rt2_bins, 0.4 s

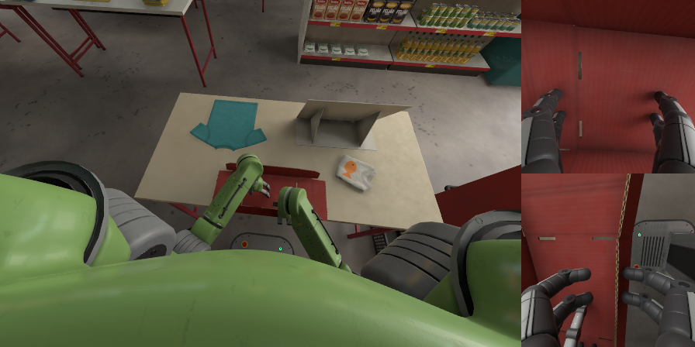R 281 -73 42, 16 -1 -99, -99 -2 -16, 39, tips 18 -29 131, 18 26 131, -18 26 130, -18 -29 131. L 349 74 15, 1 0 -100, 7 -100 0, 126, tips 18 74 147, 18 -74 147, -18 -74 147, -18 74 147. Base. Camera 89 7 781, 42 5 -91, 11 -99 0

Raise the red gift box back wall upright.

0 111 128 129 127 116 128 174 128 128 128 128 129 128 128 130 129 128 128 128 128 128 128 128 128 128 19 128 128 128 128 128 128 128 128 128 128 127 127 128 128 128
